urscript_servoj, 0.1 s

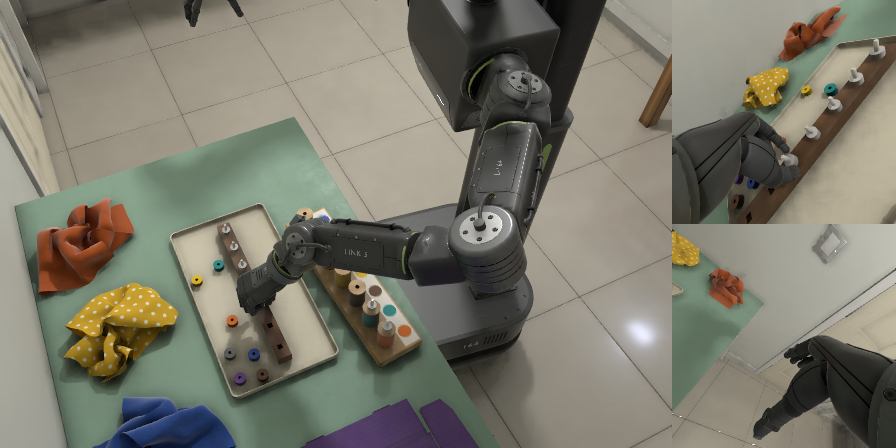R joints -18 127 22 120 90 -47 54, 494 -281 248, 0 0 -100, 100 0 0, 81, tips 13 -10 103, 18 89 104, 3 90 105, -11 90 102, -24 88 86. L joints 97 62 -119 106 53 -42 60, 550 283 36, 0 0 -100, -100 8 0, 11, tips 13 -23 105, 13 -56 105, 5 -37 62, -8 -34 55, -18 -33 50. Torso joints 611. Base. Camera 594 910 1065, -18 -58 -79, -96 29 0
servoj([-0.3189, 2.2170, 0.3807, 2.0886, 1.5761, -0.8146, 0.9448]) # right
rq_move(0) # right
set_thumb([0.013, -0.010, 0.103]) # right
set_index([0.018, 0.089, 0.104]) # right
set_middle([0.003, 0.090, 0.105]) # right
set_ring([-0.011, 0.090, 0.102]) # right
set_little([-0.024, 0.088, 0.086]) # right
servoj([1.7008, 1.0743, -2.0808, 1.8461, 0.9215, -0.7411, 1.0440]) # left
rq_move(222) # left
set_thumb([0.013, -0.023, 0.105]) # left
set_index([0.013, -0.056, 0.105]) # left
set_middle([0.005, -0.037, 0.062]) # left
set_ring([-0.008, -0.034, 0.055]) # left
set_little([-0.018, -0.033, 0.050]) # left
set_torso([0.611])
set_base([0.000, 0.000, 0.0000])

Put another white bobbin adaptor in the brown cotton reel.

servoj([1.6984, 1.0749, -2.0802, 1.8497, 0.9151, -0.7428, 1.0495]) # left
rq_move(241) # left
set_thumb([0.013, -0.028, 0.105]) # left
set_index([0.013, -0.051, 0.105]) # left
set_little([-0.018, -0.033, 0.049]) # left
